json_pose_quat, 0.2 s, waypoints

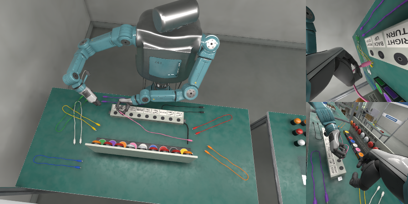R 372 -397 194, -17 20 -97, 76 65 0, 9, tips 17 30 106, 18 64 108, 6 44 74. L 412 -271 117, 75 -42 -51, 50 86 2, 0, tips 18 -41 106, 19 -50 107, 7 -45 62. Base. Camera 844 -34 1293, -42 -1 -91, -10 99 3
{"right": {"position": [0.372, -0.397, 0.194], "rotation": [0.118, -0.418, -0.899, -0.056], "gripper": 0.009, "thumb": [0.017, 0.030, 0.106], "index": [0.018, 0.064, 0.108], "middle": [0.006, 0.044, 0.074]}, "left": {"position": [0.412, -0.271, 0.117], "rotation": [0.480, 0.231, 0.838, -0.121], "gripper": 0.000, "thumb": [0.018, -0.041, 0.106], "index": [0.019, -0.050, 0.107], "middle": [0.007, -0.045, 0.062]}, "base": [0.000, 0.000, 0.000]}

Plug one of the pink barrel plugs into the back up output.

{"right": {"position": [0.373, -0.396, 0.193], "thumb": [0.017, 0.029, 0.105], "middle": [0.006, 0.044, 0.075]}, "left": {"position": [0.396, -0.259, 0.111], "rotation": [0.494, 0.229, 0.829, -0.127], "thumb": [0.020, -0.056, 0.096], "index": [0.023, -0.036, 0.097], "middle": [0.007, -0.045, 0.061]}, "base": [0.000, -0.001, 0.000]}
